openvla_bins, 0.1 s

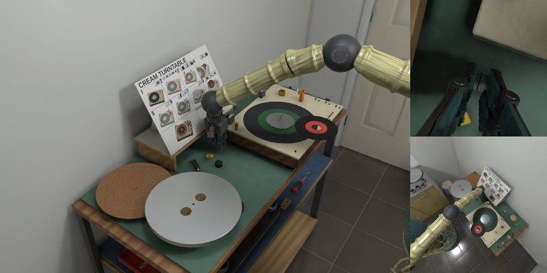R 59 28 1601, 13 68 72, 82 34 -46, 15. Base. Camera 1042, -1 -80 -60

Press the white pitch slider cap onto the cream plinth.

128 113 116 128 128 128 0 128 128 128
